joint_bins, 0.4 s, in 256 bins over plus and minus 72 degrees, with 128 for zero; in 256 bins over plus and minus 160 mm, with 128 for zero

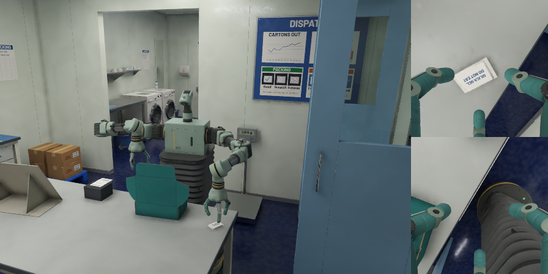R joints 102 49 -81 127 -116 123 43, 374 -208 980, 0 0 -100, -100 9 0, 86, tips 0 -51 146, 44 26 146, -44 26 146. L joints 94 37 -101 61 -115 101 131, 620 327 858, 0 0 -100, -75 67 0, 75, tips 0 46 146, 40 -23 146, -39 -23 146. Torso joints 281. Base. Camera 1946 566 1619, -94 -22 -26, -23 97 1

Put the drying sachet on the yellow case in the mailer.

128 128 128 128 128 128 128 154 128 128 128 128 128 128 128 128 128 123 128 129 127 128 123 130 136 128 128 128 128 128 128 128 128 128 128 128 128 128
